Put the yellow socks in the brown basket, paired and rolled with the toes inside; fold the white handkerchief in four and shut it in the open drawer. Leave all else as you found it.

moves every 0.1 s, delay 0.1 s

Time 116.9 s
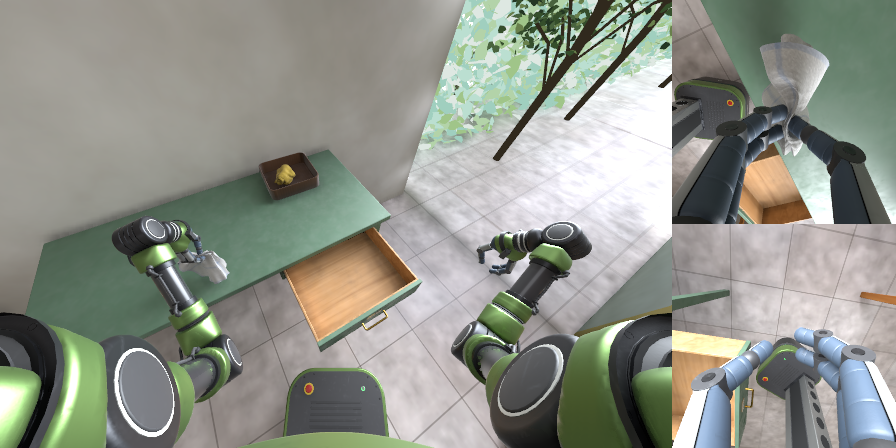C552 R630670341500600501570501429022t500480646i512519647m488519647e585647272 L395661344501600502498498600000t500512646i512496648m488495647e432654264 E500552

L580502495501519499500
L580502494501519499500
L580502494501519499500
L580502495501519499500
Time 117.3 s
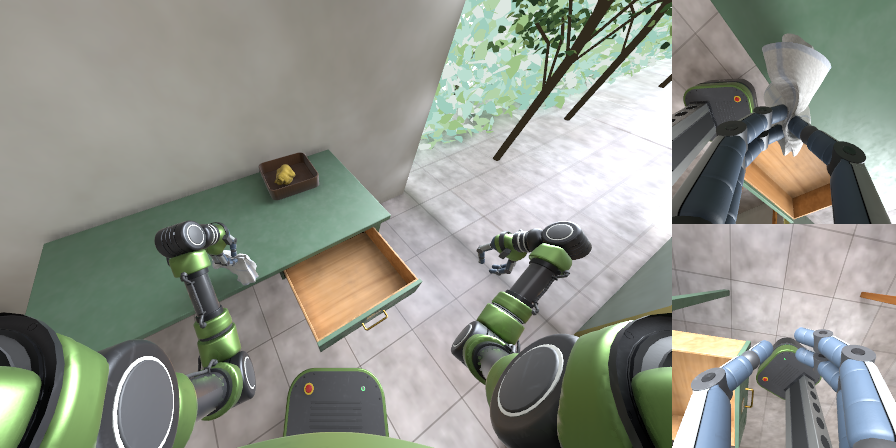C552 R630670341500600501570501429022t500480646i512519647m488519647e585647272 L422661342501600503520497598000t500512646i512496648m488495647e441656256 E500552

L580502495501519499500
L581502495501519499500
L581502495501518498500
L580502496501518498500
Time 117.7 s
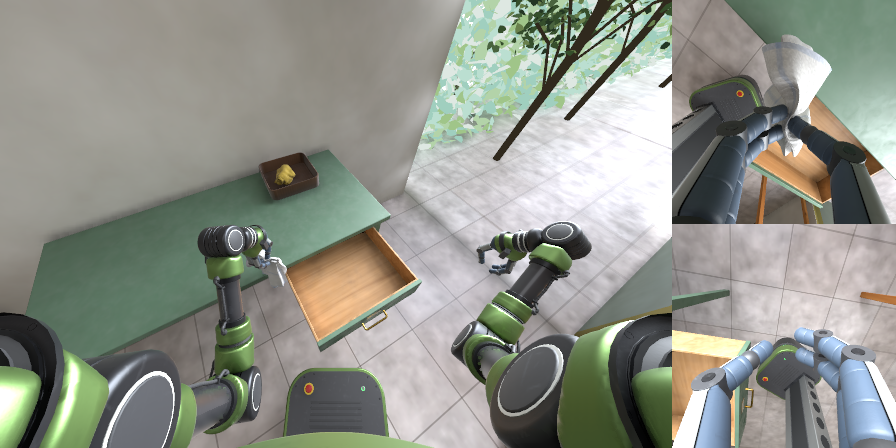C552 R630670341500600501570501429022t500480646i512519647m488519647e585647272 L449662341502600503541496591000t500512646i512496648m488495647e445656252 E500552

L580502496501519498500
L580503497501519499500
L579505500501518499500
L578508504501517499500
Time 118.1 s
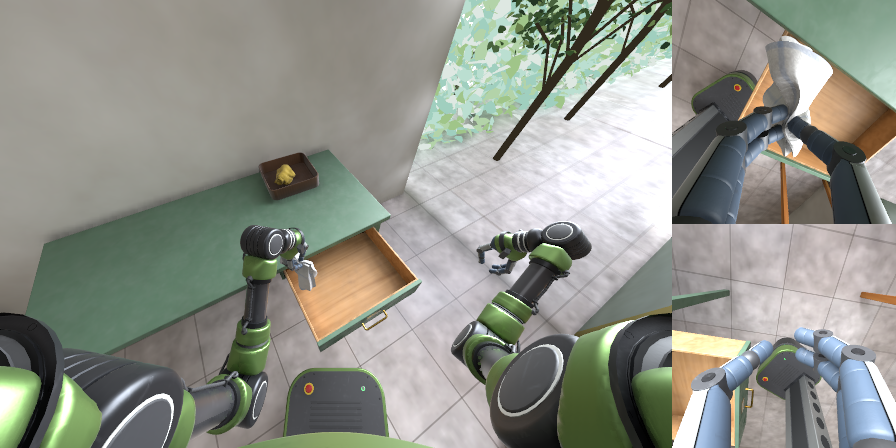C552 R630670341500600501570501429022t500480646i512519647m488519647e585647272 L476663340503600504560495580000t500512646i512496648m488495647e447656254 E500552

L575513510501515499500
L572517516501514499500
L569521522500512498500
L565525527501511498500
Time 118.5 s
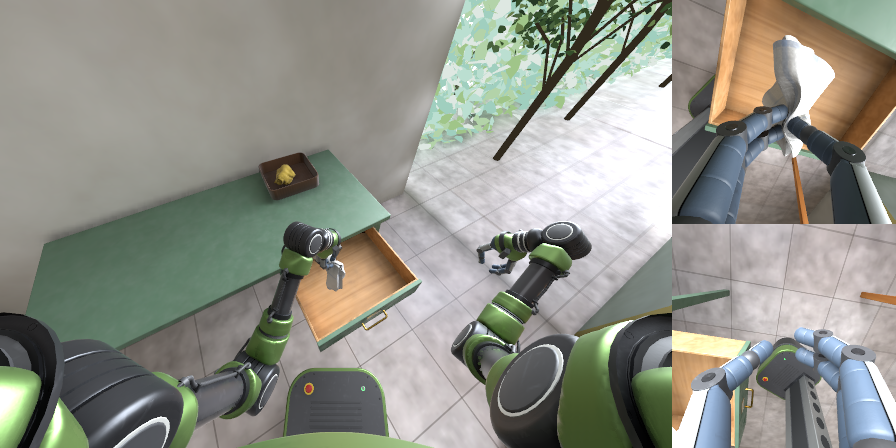C552 R630670341500600501570501429022t500480646i512519647m488519647e585647272 L501669344504600503573495569000t500511646i512496648m488495647e453655261 E500552

L562527531501510498500
L559529533501509499500
L558530534501508499500
L557530535501508499500
